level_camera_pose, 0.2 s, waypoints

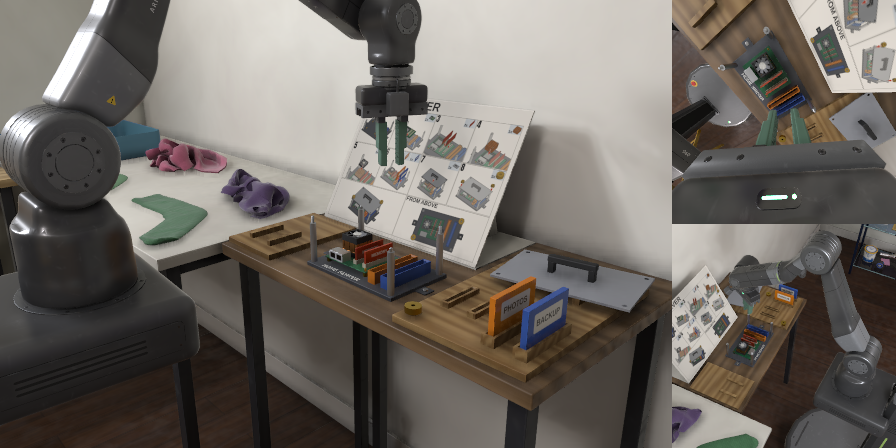R 88 237 1034, 0 100 0, 98 0 21, 19. Base. Camera 446, -1 32 95, 100 2 0
R522559508500600500598500521019 B500500500

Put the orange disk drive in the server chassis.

R530559500500600500600500502019
